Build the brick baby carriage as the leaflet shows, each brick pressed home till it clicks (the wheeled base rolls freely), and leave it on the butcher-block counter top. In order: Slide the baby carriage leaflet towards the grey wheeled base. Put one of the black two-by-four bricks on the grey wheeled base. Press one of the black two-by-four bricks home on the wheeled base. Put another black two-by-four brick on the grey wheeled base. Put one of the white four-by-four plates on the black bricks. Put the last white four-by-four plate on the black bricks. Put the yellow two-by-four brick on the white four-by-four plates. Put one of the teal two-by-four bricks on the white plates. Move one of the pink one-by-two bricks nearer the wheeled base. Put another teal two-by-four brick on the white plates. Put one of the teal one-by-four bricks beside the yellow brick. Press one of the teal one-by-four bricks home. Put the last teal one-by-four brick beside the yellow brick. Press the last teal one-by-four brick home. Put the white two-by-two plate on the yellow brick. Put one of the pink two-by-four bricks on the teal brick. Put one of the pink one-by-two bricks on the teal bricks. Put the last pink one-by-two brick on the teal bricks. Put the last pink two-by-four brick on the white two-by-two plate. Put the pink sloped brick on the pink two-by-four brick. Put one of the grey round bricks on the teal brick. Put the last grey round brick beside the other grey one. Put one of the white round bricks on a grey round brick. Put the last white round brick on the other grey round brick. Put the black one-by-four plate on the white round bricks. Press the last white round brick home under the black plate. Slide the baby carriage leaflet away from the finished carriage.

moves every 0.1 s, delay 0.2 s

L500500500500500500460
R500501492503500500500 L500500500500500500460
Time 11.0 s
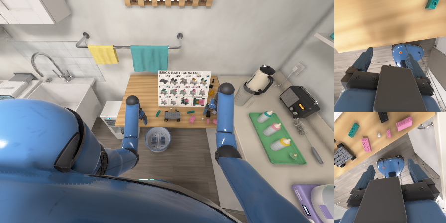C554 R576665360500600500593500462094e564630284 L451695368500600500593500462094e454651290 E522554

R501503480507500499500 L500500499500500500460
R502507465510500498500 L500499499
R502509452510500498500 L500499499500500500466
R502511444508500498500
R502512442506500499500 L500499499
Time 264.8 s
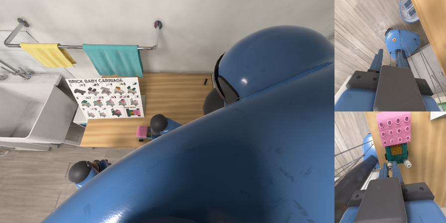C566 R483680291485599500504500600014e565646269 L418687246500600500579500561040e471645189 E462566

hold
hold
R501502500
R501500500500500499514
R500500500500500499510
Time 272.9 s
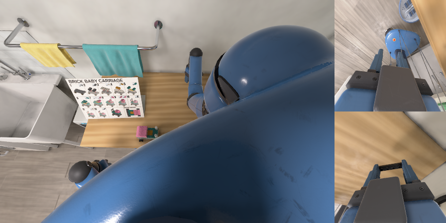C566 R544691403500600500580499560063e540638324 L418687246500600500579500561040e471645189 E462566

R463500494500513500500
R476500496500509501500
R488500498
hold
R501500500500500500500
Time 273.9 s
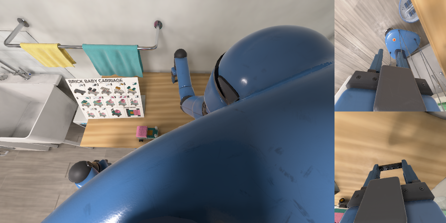C566 R523690400500600500593500537063e531640321 L418687246500600500579500561040e471645189 E462566

B498516484
B498520480
R498498498 B497524475
B497528471
B497532467
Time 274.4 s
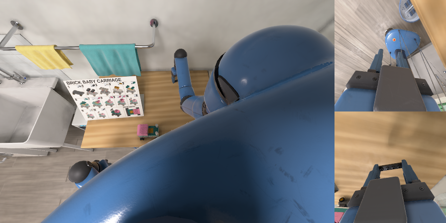C566 R522690400500600500593500537063e531640321 L418687246500600500579500561040e471645189 E462566

B496536463
B496540459
B496543456
B496546452
B496548450
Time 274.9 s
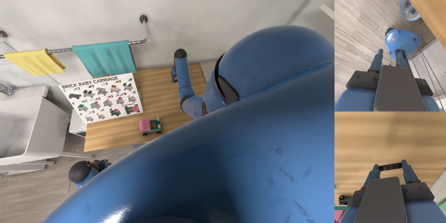C566 R522690400500600500593500537063e530640323 L418687246500600500579500561040e473645190 E462566

B496550447
B495553445
B495555443
B495556442
B496557440
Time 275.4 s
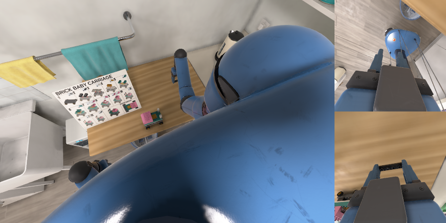C566 R522690400500600500593500537063e530640324 L418687246500600500579500561040e474645190 E462566

B496558440
B495559439
B495559439
B495559439
B495558440
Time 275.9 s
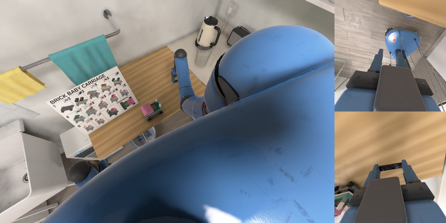C566 R522690400500600500593500537063e531640325 L418687246500600500579500561040e475645191 E462566

B495557440
B496556442
B496554444
B495552446
B495550448
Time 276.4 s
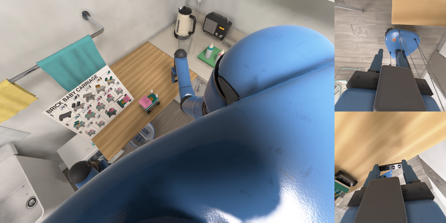C566 R522689401500600500593500537063e531640322 L418687246500600500579500561040e471645189 E462566

B496547451
B496544454
B496542457
B496538460
B497534464
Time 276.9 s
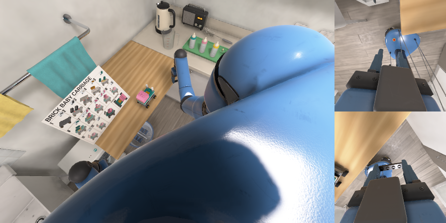C566 R522689401500600500593500537063e531640324 L418687246500600500579500561040e474645191 E462566

B497531468
B497527472
B497522476
B498518481
B498514486
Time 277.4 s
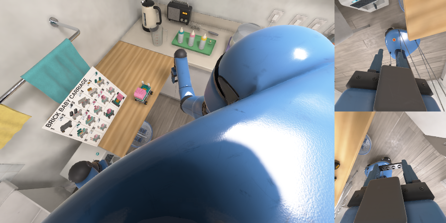C566 R523689401500600500593500537063e531640323 L418687246500600500579500561040e473645190 E462566

B498509490
B499505495
hold
hold
hold
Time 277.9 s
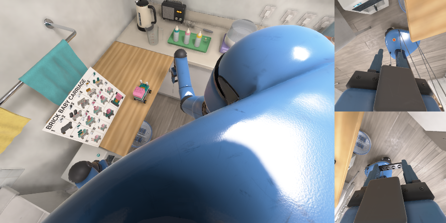C566 R523689401500600500593500537063e531640322 L418687246500600500579500561040e472645189 E462566

hold
hold
hold
E509497
E532489
